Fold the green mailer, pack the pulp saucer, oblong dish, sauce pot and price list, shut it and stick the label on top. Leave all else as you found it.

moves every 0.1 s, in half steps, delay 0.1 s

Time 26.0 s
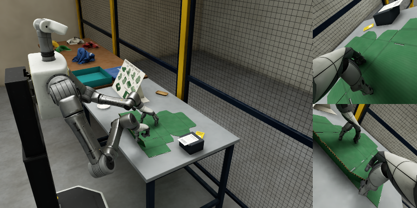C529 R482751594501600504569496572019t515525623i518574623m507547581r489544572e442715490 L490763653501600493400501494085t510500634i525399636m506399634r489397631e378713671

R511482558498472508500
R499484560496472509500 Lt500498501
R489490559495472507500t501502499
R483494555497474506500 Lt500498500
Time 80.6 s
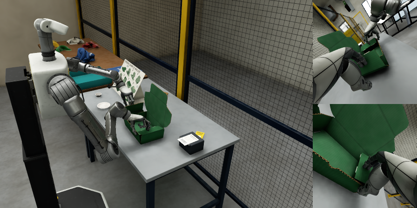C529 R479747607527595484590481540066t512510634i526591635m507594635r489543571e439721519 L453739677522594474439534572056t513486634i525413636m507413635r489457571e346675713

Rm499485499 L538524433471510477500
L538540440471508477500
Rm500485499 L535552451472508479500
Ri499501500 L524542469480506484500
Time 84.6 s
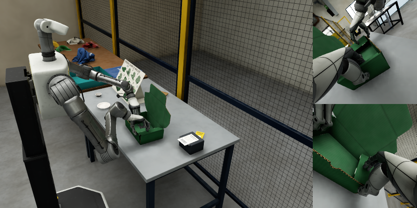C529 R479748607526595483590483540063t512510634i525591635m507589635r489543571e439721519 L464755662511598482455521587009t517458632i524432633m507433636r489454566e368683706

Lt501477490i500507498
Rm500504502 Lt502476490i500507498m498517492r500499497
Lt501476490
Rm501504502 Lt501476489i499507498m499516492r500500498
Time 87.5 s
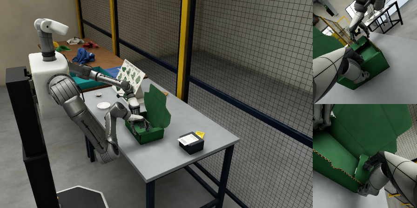C529 R480747605526596487588481543069t512508634i525593636m508595636r489543571e440720511 L464756662511598482454521586004t517456633i524436634m506437636r489453562e368684705

R530480447520468503500i500502500e529462383 L495512496t502474487
R529482457516468505500m500499499e531456396 Lt502473487
R524488464514466508500m500497498 Lt502473487m500514493
R524492469510464510500m500497499 Lt502473487
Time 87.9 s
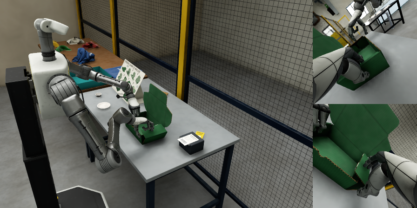C529 R486743596525597505577477559076t511506634i525597635m507599636r489543571e447712489 L464756662512598483453521586004t517457633i524436634m506437636r489453561e367684705

R522494470509464509500t500501500m500500499 Lt502473487
R521494472509464509500t501505500i500496500m500498500 Lt502473487
R521496477509464509500i500495500m500494500 Lt502473487
R520498482512464505500t501505500m500491500 Lt502473487
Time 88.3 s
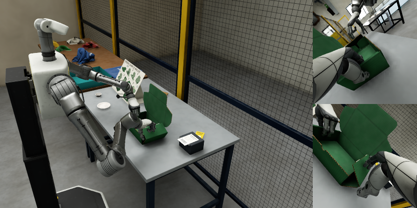C529 R491742591516597517560477576071t512508634i525595635m507597635r489543571e454699475 L464756662512598483453521586004t517457633i524436634m507437636r489453561e367684705

R517502486515464503500t501505500i500495500m500495500 Lt502473487
R515504490516464500500i500495500m500495500 Lt502473487
R513506495518466499500t500501500i501500500m500499500 Lt502473487
R512508498518466499500t500507500i500497500m500495499r500500499 Lt502473487
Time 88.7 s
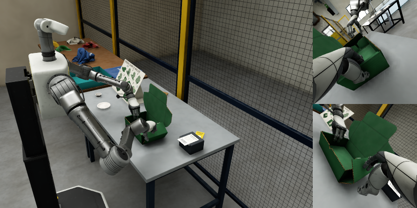C529 R494742589510595530539469587059t513513634i525589635m507588635r489543571e459688468 L464756662512598483453521586004t517457633i524436634m507437636r489453561e367684705

R513508499518466499500t501514499i500494500m500493499r500500497 Lt502473487
R514506501518466499500t501515499i499492500m500492499r500500497 Lt502473487
R513508502518466499500t499495500i501500500m500503501r500500501 Lt502472487
R513508499515466498500i501503500r500500503 Lt502472487
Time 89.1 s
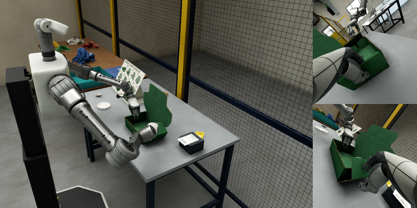C529 R496743590502590543516457589040t515526633i525583635m507581634r489543568e469676470 L464756662512598483453521586004t517457633i524436634m507437636r489453561e367684705

R513508499515466498500i501505500 Lt502472487
R514506501516464500500e552460556 Lt502472487
R513508502516464500500e544476563 Lt502472487
R513510502515464498500e537488566 Lt502472487
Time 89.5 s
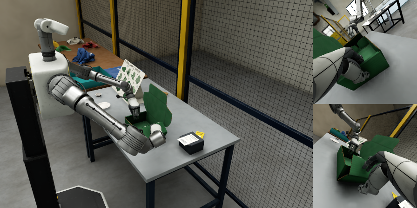C529 R499745591490584553493446584057t513515634i526588635m507587636r489543571e479668480 L464756662512598483453521586004t517457633i524436634m507437636r489453561e367684705

R512508505515466498500e529504569 Lt502472487i499508497
R497508524511472499500 Lt502472487
R478510551506482499500 Lt502472487
R464514570i499499500 Lt502472487
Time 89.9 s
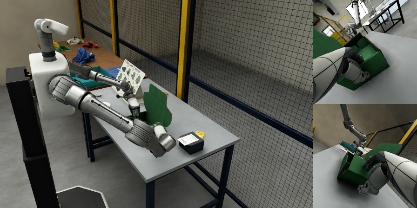C529 R499746594479578559475438574057t513515634i526589635m507587636r489543572e483670492 L464756662512598483453521586004t517457633i524436634m507437636r489453561e367684706

R461518574 Lt502472487
R469512551i500499500 Lt502472487
R485506522500500500500 Lt502472487
Rm500499499 Lt502472487
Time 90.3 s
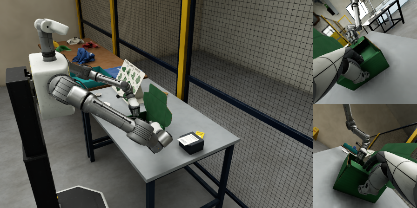C529 R493749607478578558474438574057t513514634i525588635m507588636r489543572e483674498 L464756662512598483454521586004t517457633i524436634m507437636r489453561e367684705

Lt502472487
Lt502472487
Lt502472487
Ri500499500m501498500 Lt501472487
R502500499 Lt501472487
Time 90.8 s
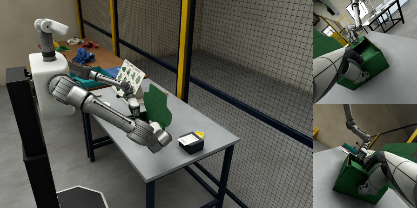C529 R493749607478578559473437573057t513514634i526588635m507588635r489543572e483675498 L464756662512598483454521586004t517457633i524436634m507437636r489453561e367684705

Lt501472486
Rm500499501 Lt501472486
Lt501472486
Lt501472487
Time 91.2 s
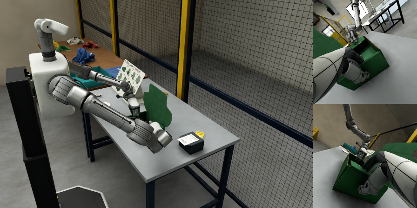C529 R493749607478578559473437573056t513514634i526587635m508587635r489543572e483674498 L464756662512598483454521586004t517457633i524436634m507437636r489453561e367684705

Rt500501500i500499500m499499500 Lt501472487
R505500504494494497500t501505500i500495500 Lt501472487
R512502509485488494500 Lt501472486
R510504510479486491500t501504500i500499500 Lt501472486
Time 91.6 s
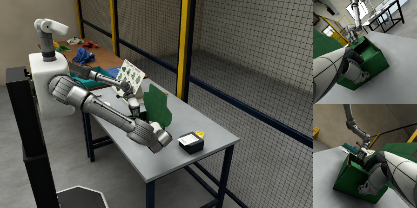C529 R494750607478580556471440574053t513517634i526585636m507587636r489543572e485672502 L464756662512598483453521586004t517457633i524436634m507437636r489453561e367684705

R502506508475490489500t501504501i500501500 Lt501472486
R498506505474494487500t500499500i500499500 Lt501472486
R497504506475494489500t500505499i499495499m500496499r500500499 Lt501472487
R499504503476492490500t500505499r500500498 Lt501472487
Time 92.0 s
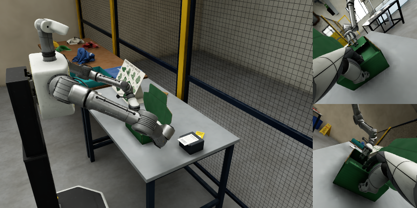C529 R495751608481590540461456581049t514520634i526584635m507586635r489543572e490664508 L464756662512598483454521586004t517457633i524436634m507437636r489453561e367684706

R501506497477492488500t500506499i499495499m500496499r500500497 Lt501472487
R503506494477492488500t500504500i500496500m500497500r500501497 Lt501472486
R503506494477492488500t500503500m500497500 Lt501472486
R502510495484494491500t500502500i500497500m500497500 Lt501472486
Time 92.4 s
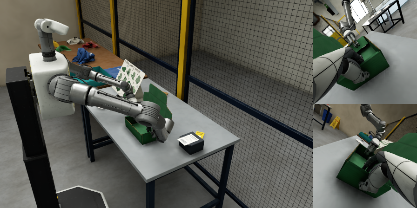C529 R496753607487596524454473584038t515526633i525580635m506581635r489544568e493655515 L464756662512598483454521586004t517457633i524436634m507437636r489453561e367684705

R502518495t500502500i500496500m500497500 Lt501472486
R502522495t499495501i500499501m500498501r500499504 Lt501472487i500508498
R501528493 Lt501472487
R498534497r500498506 Lt501472487
